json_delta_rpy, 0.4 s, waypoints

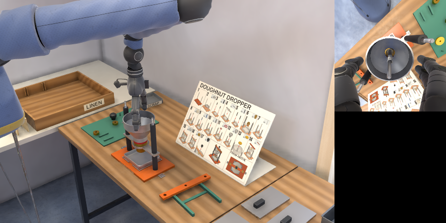R 609 -186 225, 0 0 -100, 72 70 0, 142, tips 0 -83 176, 15 81 178, -15 82 178. Base. Camera -269 -1366 1036, 58 66 -48, 74 -67 -3

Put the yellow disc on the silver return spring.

{"arm": {"position": {"x": -0.1, "y": -0.5, "z": 8.2}, "rotation": {"roll": -0.1, "pitch": 0.0, "yaw": 0.0}, "thumb": {"thumb_x": 0.0, "thumb_y": 0.1, "thumb_z": 0.1}, "index": {"index_x": 0.0, "index_y": 0.1, "index_z": 0.0}}}
